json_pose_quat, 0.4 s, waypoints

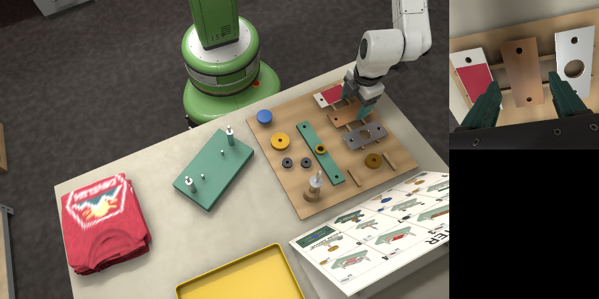R 702 227 866, 0 0 -100, 99 11 0, 68. Base. Camera 1125 -199 1660, -46 4 -89, 28 95 -10
{"arm": {"position": [0.702, 0.227, 0.866], "rotation": [0.002, 0.665, 0.746, -0.001], "gripper": 0.068}, "base": [0.000, 0.000, 0.000]}

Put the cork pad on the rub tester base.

{"arm": {"position": [0.703, 0.224, 0.832]}}
